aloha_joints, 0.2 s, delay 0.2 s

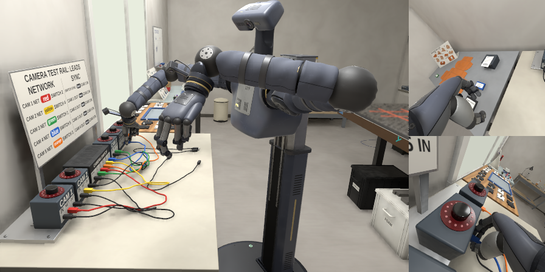R joints 94 54 -121 90 -113 92 -27, 514 -458 50, 11 -7 -99, -34 -94 3, 10, tips 14 34 124, 24 59 125, 6 59 125, -10 43 56, -22 42 51. L joints 130 72 -114 120 -109 87 -98, 494 362 301, 5 -6 -100, -82 -58 0, 33, tips 15 -22 124, 23 -71 125, 6 -71 125, -10 -40 66, -22 -39 59. Torso joints 679. Base. Camera 661 995 544, -34 -89 -31, -93 35 1
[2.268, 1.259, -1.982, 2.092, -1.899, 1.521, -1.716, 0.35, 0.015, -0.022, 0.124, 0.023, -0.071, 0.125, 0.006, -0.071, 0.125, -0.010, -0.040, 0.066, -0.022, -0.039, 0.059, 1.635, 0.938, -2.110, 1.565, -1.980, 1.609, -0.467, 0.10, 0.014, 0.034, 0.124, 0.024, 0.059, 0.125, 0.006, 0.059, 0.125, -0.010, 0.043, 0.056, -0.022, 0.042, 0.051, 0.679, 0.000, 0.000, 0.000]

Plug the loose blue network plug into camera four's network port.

[2.265, 1.253, -1.984, 2.085, -1.899, 1.517, -1.716, 0.35, 0.015, -0.022, 0.125, 0.024, -0.070, 0.125, 0.006, -0.071, 0.125, -0.010, -0.040, 0.066, -0.021, -0.040, 0.058, 1.615, 0.894, -2.093, 1.479, -1.950, 1.603, -0.478, 0.00, 0.020, 0.071, 0.106, 0.020, 0.040, 0.117, 0.005, 0.042, 0.116, -0.011, 0.044, 0.056, -0.021, 0.041, 0.051, 0.679, 0.000, 0.000, 0.000]
